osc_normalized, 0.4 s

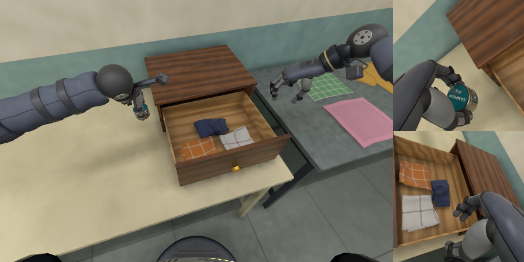R 565 -294 246, 0 0 -100, 37 93 0, 45, tips 15 17 124, 24 77 125, 6 77 125, -10 40 66, -21 39 59. L 545 189 208, 0 0 -100, -96 -28 0, 41, tips 15 -16 124, 24 -73 125, 7 -72 125, -10 -43 56, -22 -42 51. Base. Head 0 53. Camera 125 0 641, 61 0 -79, 0 -100 0

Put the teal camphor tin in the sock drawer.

[0.000, 0.000, 0.000, 0.000, 0.000, 0.000, 0.06, 0.000, 0.000, 0.000, 0.000, 0.000, 0.000, 0.000, 0.000, 0.000, 0.000, 0.000, 0.000, 0.000, 0.000, 0.000, 0.031, -0.201, -0.005, 0.008, 0.001, -0.107, 0.44, 0.000, 0.000, 0.000, 0.000, 0.000, 0.000, 0.000, 0.000, 0.000, 0.000, 0.000, 0.000, 0.000, 0.000, 0.000, 0.000, 0.000, 0.000, 0.000, 0.000]
